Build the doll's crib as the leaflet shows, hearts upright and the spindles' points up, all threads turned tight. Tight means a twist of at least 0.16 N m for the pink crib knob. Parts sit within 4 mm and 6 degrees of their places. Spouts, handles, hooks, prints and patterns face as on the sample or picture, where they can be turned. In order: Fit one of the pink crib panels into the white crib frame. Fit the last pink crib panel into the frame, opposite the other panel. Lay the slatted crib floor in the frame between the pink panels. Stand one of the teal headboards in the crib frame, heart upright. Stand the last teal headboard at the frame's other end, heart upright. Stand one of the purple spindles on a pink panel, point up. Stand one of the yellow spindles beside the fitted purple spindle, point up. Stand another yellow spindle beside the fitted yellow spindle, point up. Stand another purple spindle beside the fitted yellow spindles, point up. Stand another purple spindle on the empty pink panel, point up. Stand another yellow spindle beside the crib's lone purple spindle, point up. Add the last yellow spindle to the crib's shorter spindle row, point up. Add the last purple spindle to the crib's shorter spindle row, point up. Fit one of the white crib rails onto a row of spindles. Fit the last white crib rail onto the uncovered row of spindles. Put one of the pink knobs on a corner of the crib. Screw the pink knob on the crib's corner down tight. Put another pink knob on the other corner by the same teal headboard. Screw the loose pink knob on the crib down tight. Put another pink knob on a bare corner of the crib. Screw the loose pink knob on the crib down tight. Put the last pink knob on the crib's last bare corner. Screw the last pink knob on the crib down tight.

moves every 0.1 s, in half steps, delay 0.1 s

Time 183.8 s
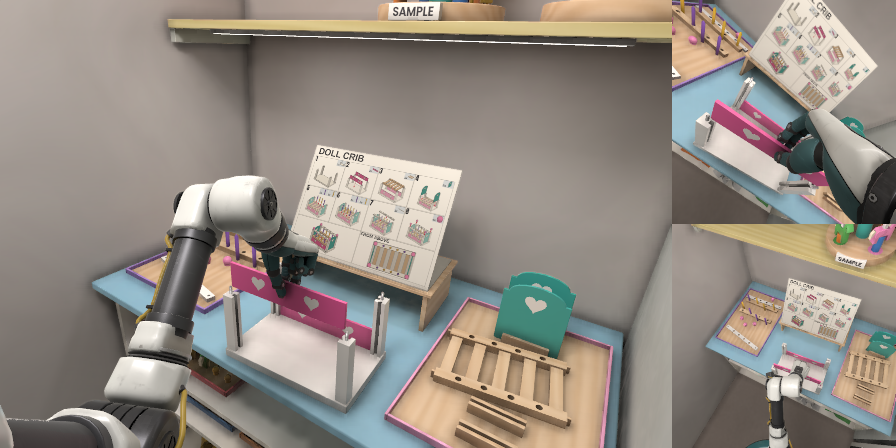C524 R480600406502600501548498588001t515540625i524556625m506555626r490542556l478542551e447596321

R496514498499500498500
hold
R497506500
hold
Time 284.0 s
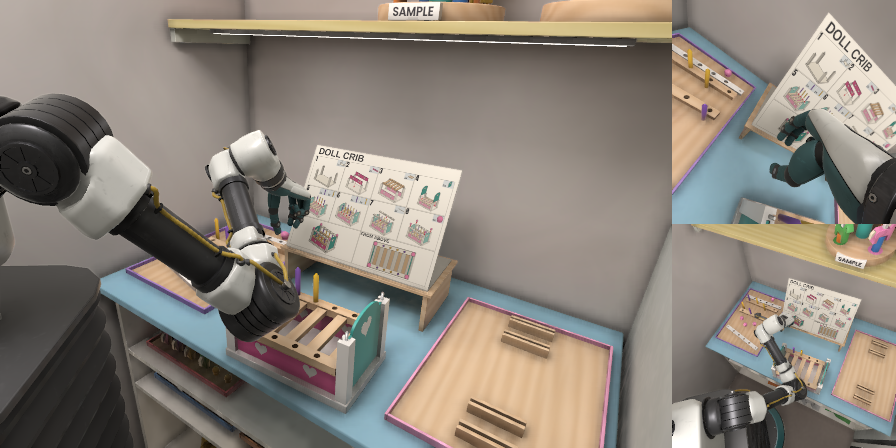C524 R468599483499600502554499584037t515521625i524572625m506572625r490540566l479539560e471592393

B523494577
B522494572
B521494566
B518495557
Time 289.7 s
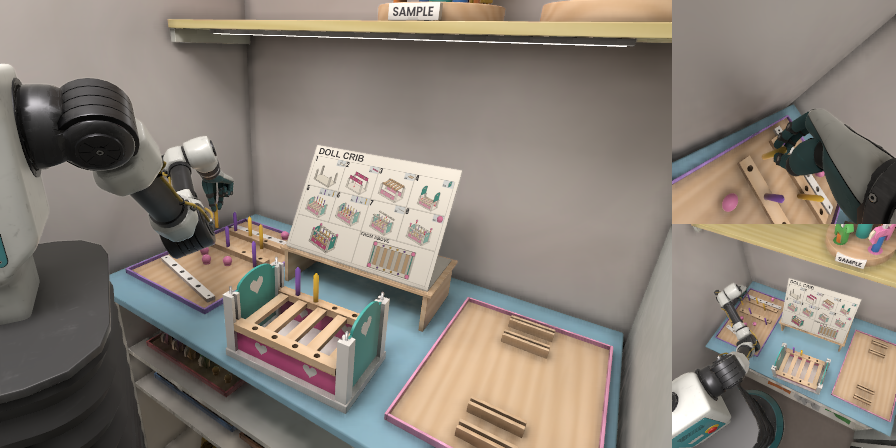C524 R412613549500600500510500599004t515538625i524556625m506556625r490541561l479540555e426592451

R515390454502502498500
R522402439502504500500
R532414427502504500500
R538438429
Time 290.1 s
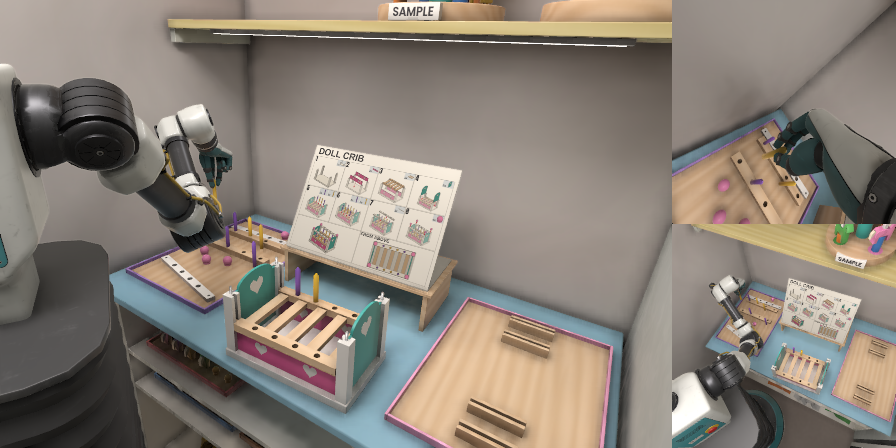C524 R415592540500600502512498599004t515538625i524556625m506556625r490541561l479540555e434590451

R540466441
R531490463498502500500
R515500482
hold
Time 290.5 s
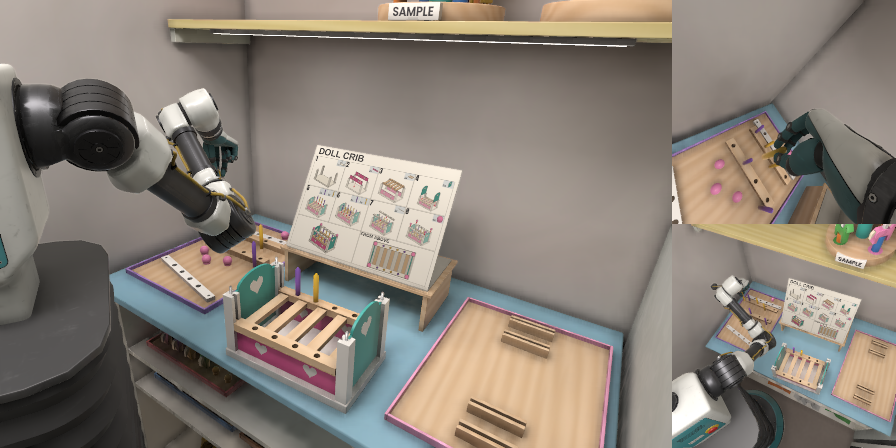C524 R422586530501600502514498599004t515538625i524556625m506556625r490541561l479540555e448587448

hold
hold
hold
hold
B499501497
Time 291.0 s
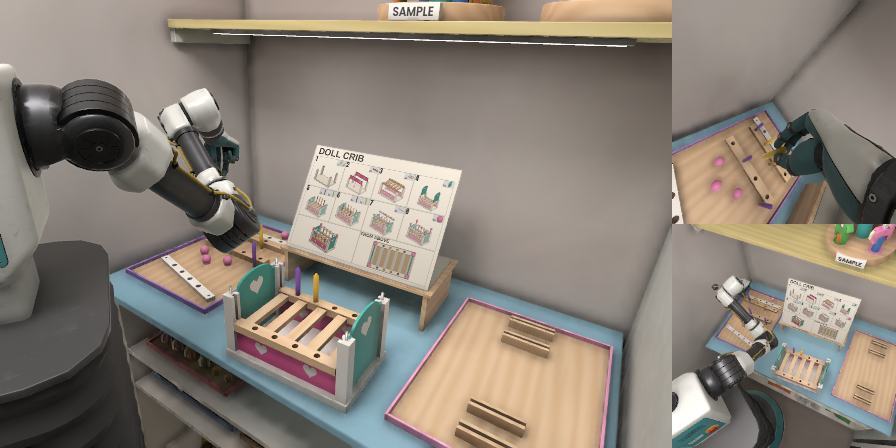C524 R422586530500600502514498599004t515538625i524556625m506556625r490541561l479540555e448587448

B498502489
B496504477
B494506464
B492508452
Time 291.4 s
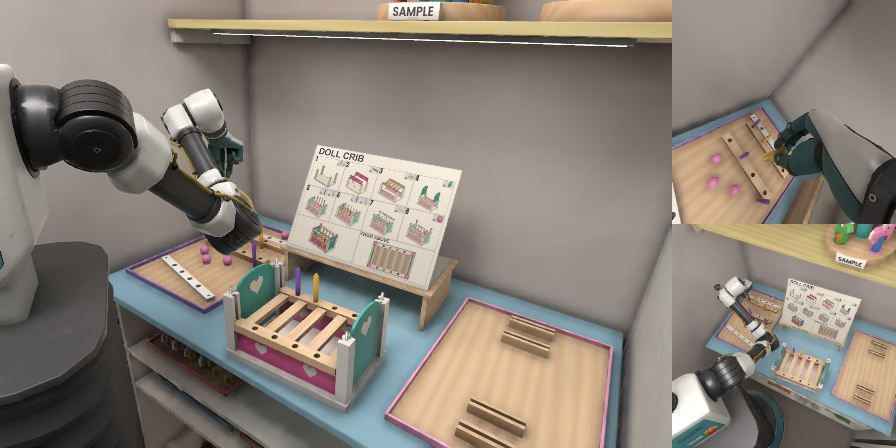C524 R429586526501600502518498598004t515538625i524556625m506556625r490541561l479540555e452587441

B491510442
B490511434
B489512428
B488513423
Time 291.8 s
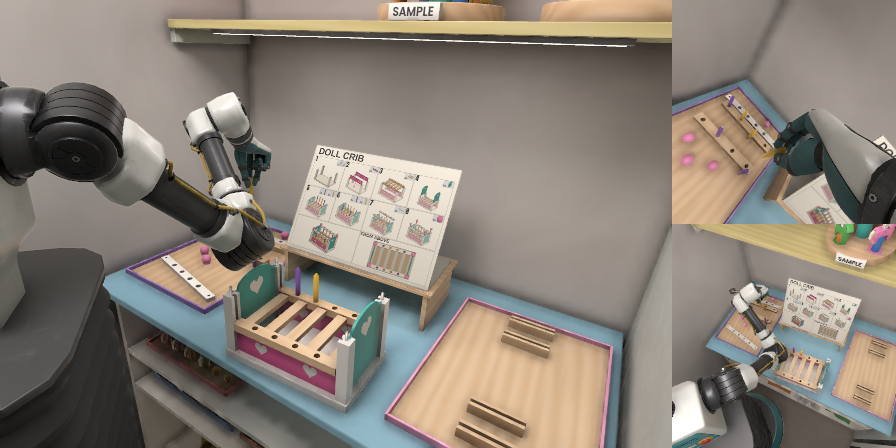C524 R453586510501600502535498594004t515538625i524556625m506556625r490541561l479540555e461587421

B487514421
B488514422
B488513423
B489512426
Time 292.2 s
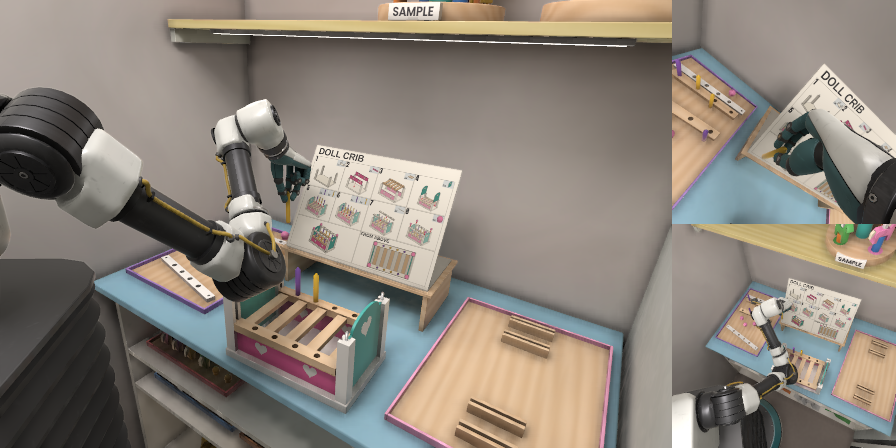C524 R479586482501600502556498583004t515538625i524556625m506556625r490541561l479540555e467587393

B490511434
B491510442
B492508452
B494506463
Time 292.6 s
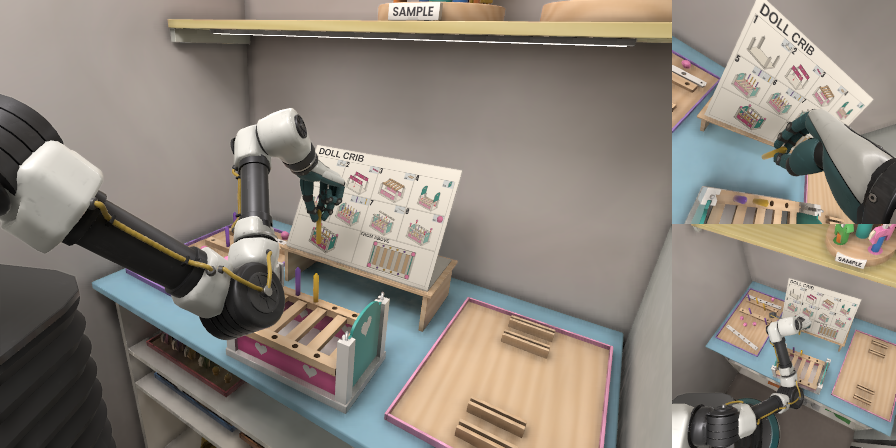C524 R496586455501600501570498571004t515538625i524556625m506556625r490541561l479540555e467587372

B496504475
B498502487
hold
hold
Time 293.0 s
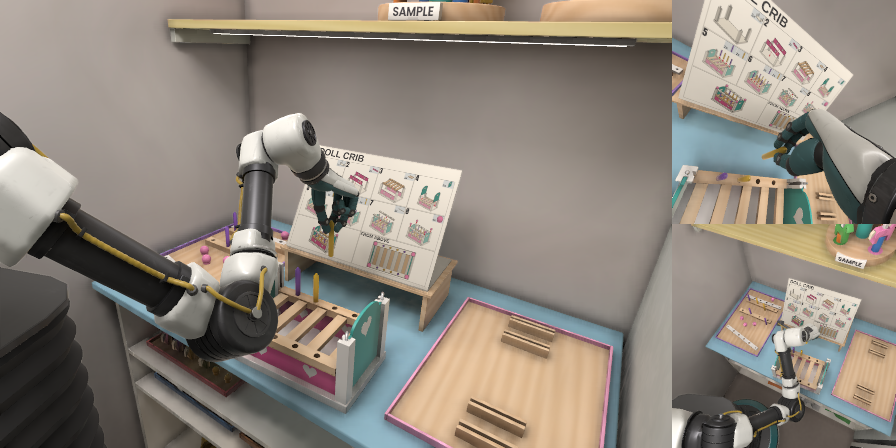C524 R500586446502600501575498567004t515538625i524556625m506556625r490541561l479540555e467587366

hold
hold
R502514479
R508530458499500501500
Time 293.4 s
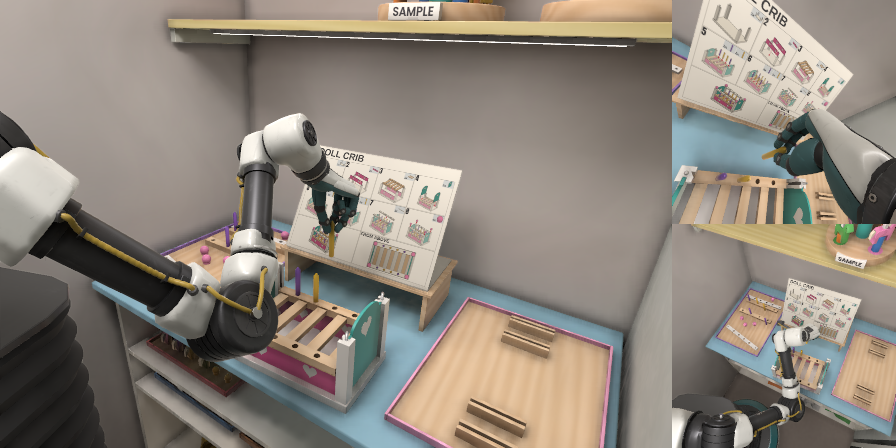C524 R500586446502600501575498567004t515538625i524556625m506556625r490541561l479540555e468587365

R511556444
R511570447500502503500
R507570464
R504558480
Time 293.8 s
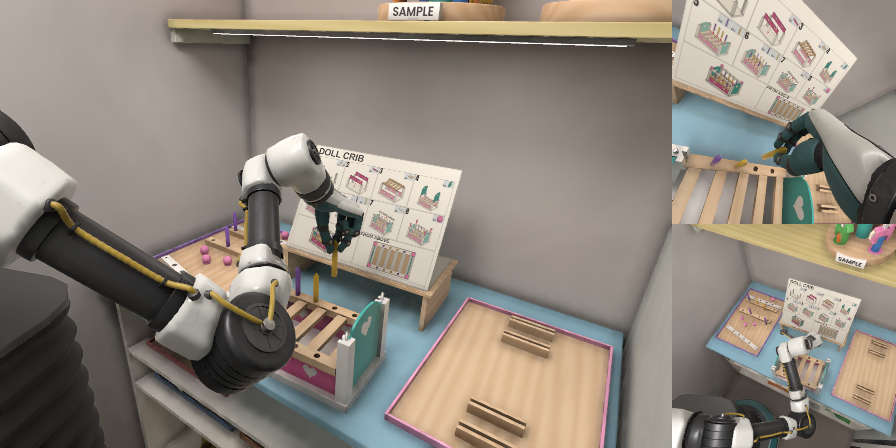C524 R503597436501600500575499566004t515538625i524556625m506556625r490541561l479540555e476579343

R500542492
R499534496
R500528497
R499526499
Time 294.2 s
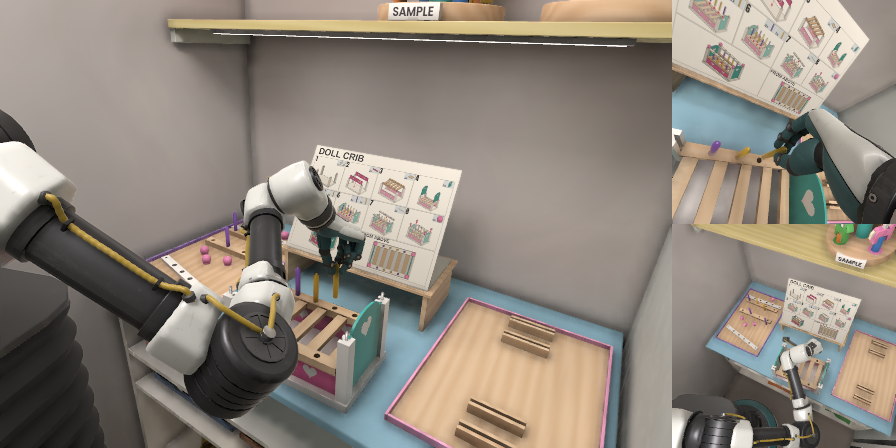C524 R503605434500600501575499566004t515538625i524556625m506556625r490541561l479540555e475581340

hold
hold
R499502501
hold
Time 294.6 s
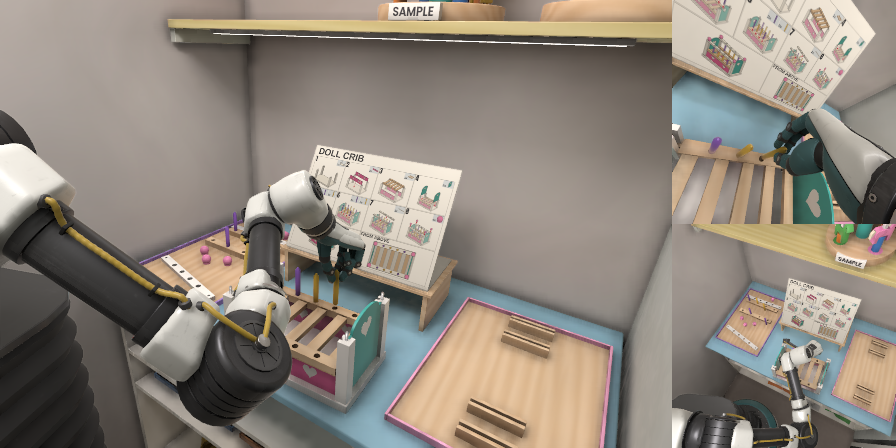C524 R503607434500600501575499566004t515538625i524556625m506556625r490541561l479540555e474582340

hold
hold
R497500500
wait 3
R499508501496500501500
R498514504493500504500
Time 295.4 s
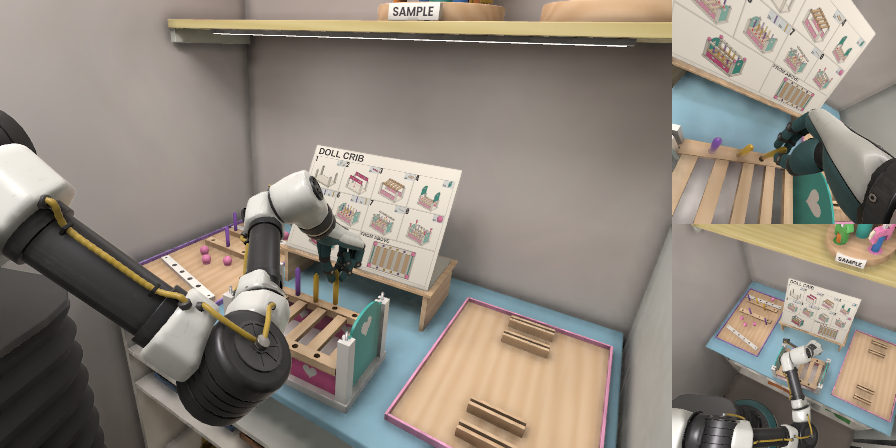C524 R503608434500600500575500566004t515538625i524556625m506556625r490541561l479540555e473583340

R498518504
R497516503
R499520499
R499522499
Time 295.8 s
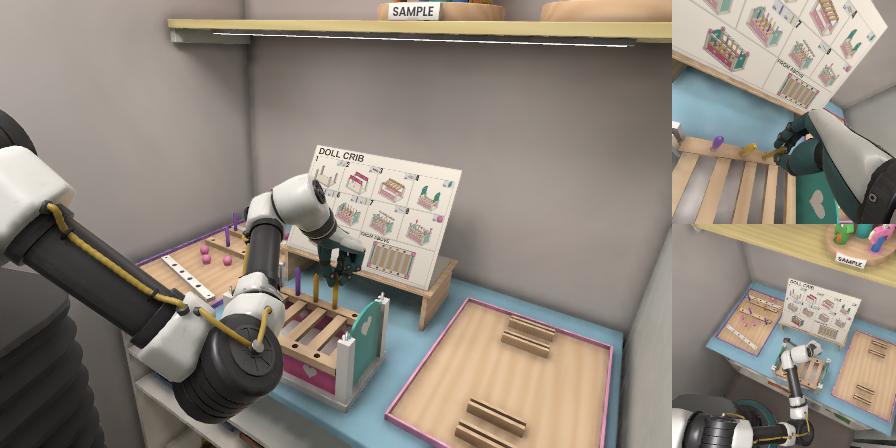C524 R503611434498600497575503566004t515538625i524556625m506556625r490541561l479540555e471586343

R497516500
hold
hold
hold
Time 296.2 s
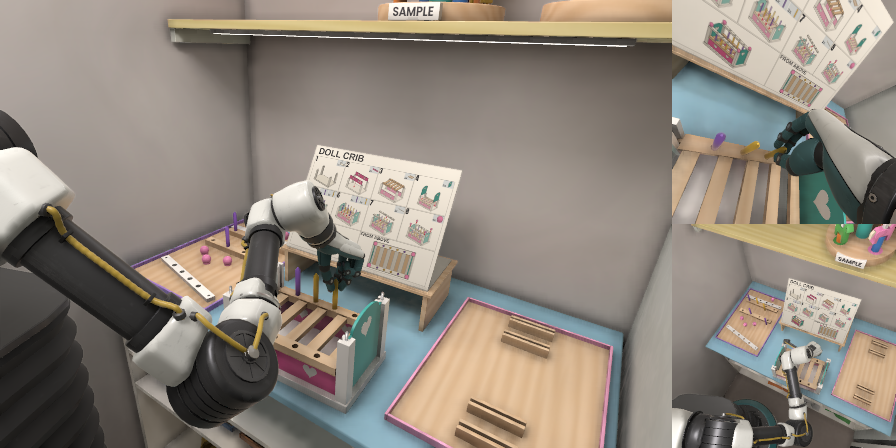C524 R503613434498600497575503566004t515538625i524556625m506556625r490541561l479540555e470587343

Rt501503499i500499500m500499500
Rt500501500i500499500m500499500
Rt500498500i500502500m500502500
Rt500495500i500504500m500504500
Rt500489500i500511500m500511500r500500501l500500501
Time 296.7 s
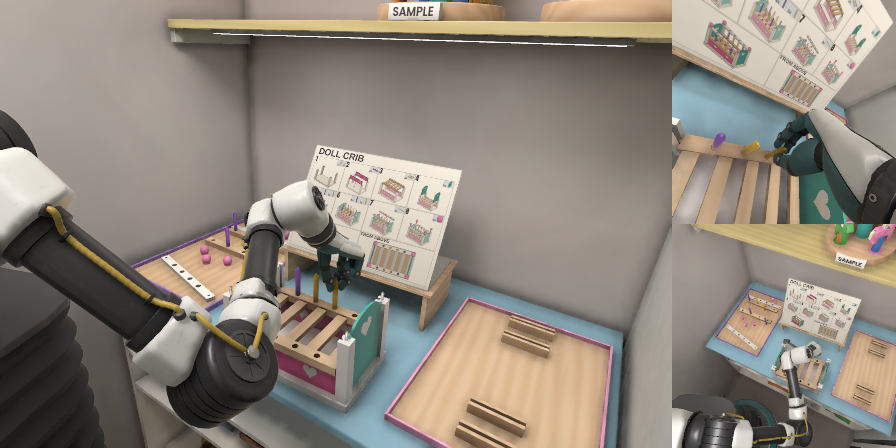C524 R503613434498600497575503566007t515536625i524558626m506558625r490541561l479540555e470587343

Rt500484500i500516500m500516500r500500502l500500502
Rt500488500i499512500m500512500r500499503
Ri499506500r500499503l500500502
Rm500501500r500500502l500500502
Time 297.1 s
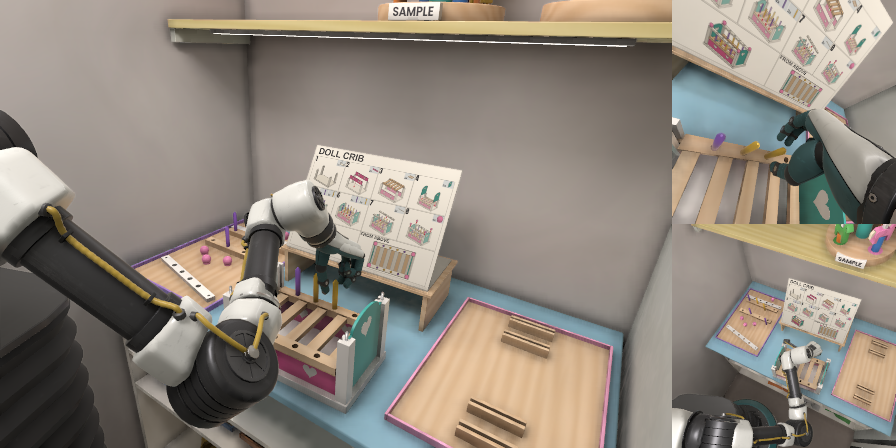C524 R503613434498600497575503566036t515522625i524572626m506572625r490540564l478540557e470587343

Rr500500502
hold
hold
Rl501499501
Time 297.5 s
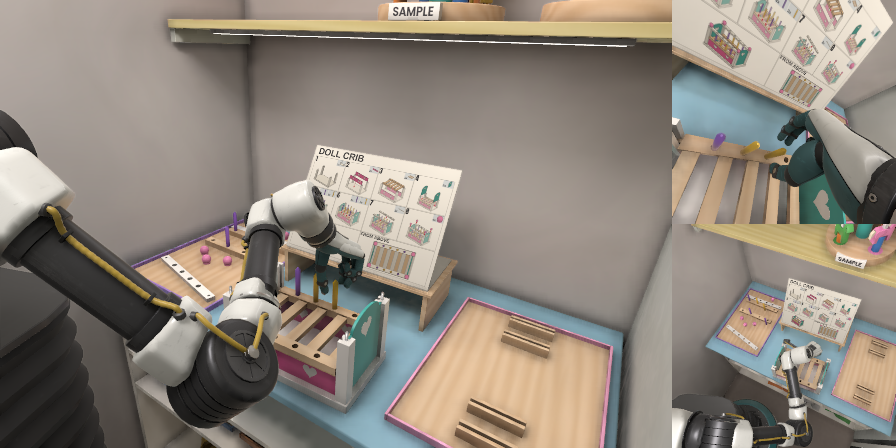C524 R503613434498600497575503566037t515521625i523572626m506572625r490540566l478540559e470587343

hold
hold
hold
R499490501
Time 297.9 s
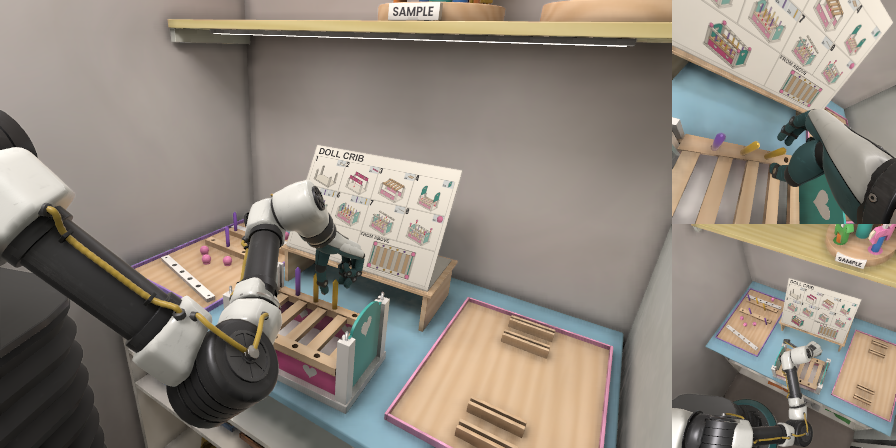C524 R503613434498600497575503566037t515521625i523572626m506572625r490540566l479539560e470587343

R499468501
R487450515500496500500
R465444539499492501500
R446454565500486503500
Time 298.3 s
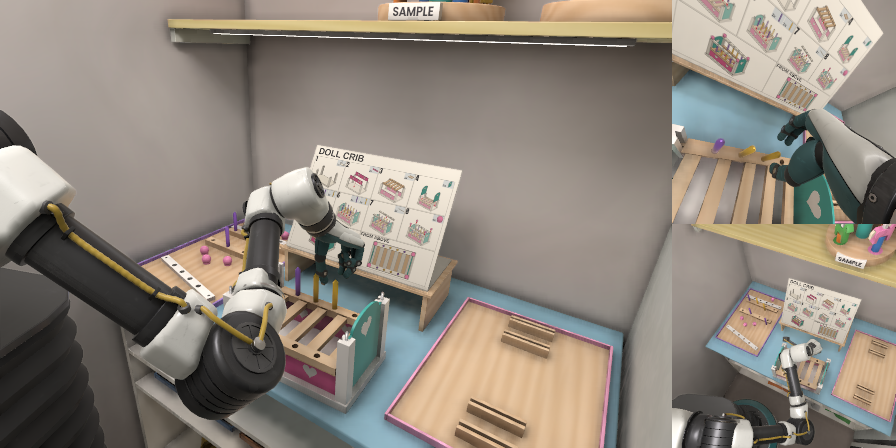C524 R501605437498600497574503568037t515521625i523572626m506572625r490540566l479539560e470587348

R433468584503484503500
R429484588501480501500
R426492588501478501500
R425498587501476501500
